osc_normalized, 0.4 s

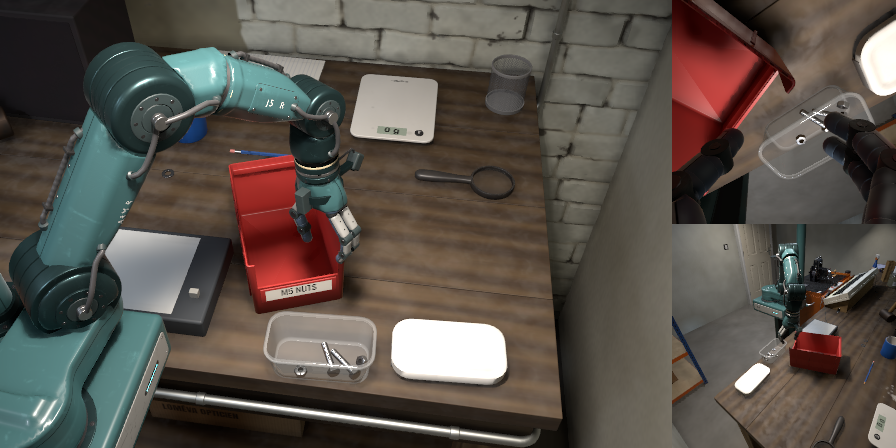R 338 357 155, 8 -11 -99, 88 -46 12, 53, tips 0 -35 122, 10 33 123, -10 33 123. Camera 460 -301 897, -11 68 -72, 99 15 -1

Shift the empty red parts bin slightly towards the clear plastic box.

[-0.333, 0.115, 0.024, -0.110, 0.062, 0.445, -0.02, 0.000, 0.000, 0.000, 0.000, 0.000, 0.000, 0.000, 0.000, 0.000]
